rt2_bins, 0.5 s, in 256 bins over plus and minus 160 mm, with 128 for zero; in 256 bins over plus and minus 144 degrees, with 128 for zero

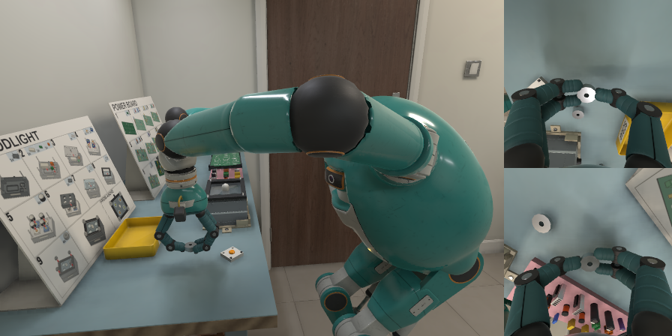R 611 -167 28, 0 0 -100, 69 -73 -1, 15, tips 0 -16 129, 12 16 130, -12 16 130. L 538 236 35, -1 0 -100, 100 1 -1, 15, tips 0 17 129, 12 -15 130, -12 -15 131. Base. Camera 437 776 365, -6 -96 -28, -100 7 -3

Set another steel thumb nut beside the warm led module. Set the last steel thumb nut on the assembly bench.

0 129 126 108 128 128 118 254 128 126 129 128 130 129 128 130 129 131 132 103 128 128 120 254 128 129 129 128 128 128 128 128 128 128 128 128
